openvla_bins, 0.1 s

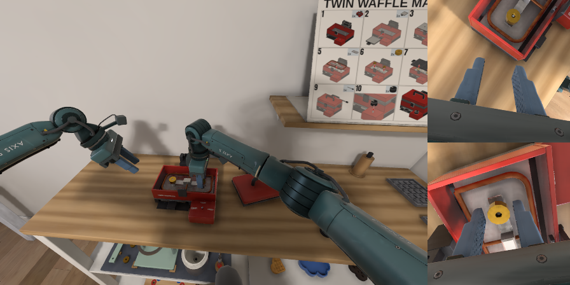R -44 137 587, 0 81 59, -15 58 -80, 35. L -262 73 529, 47 62 64, 32 55 -77, 36. Base. Head 4 36. Camera 524, 0 -81 -58

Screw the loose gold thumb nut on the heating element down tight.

129 129 128 128 92 102 82 128 128 128 128 128 128 83 128 128 128 128 128
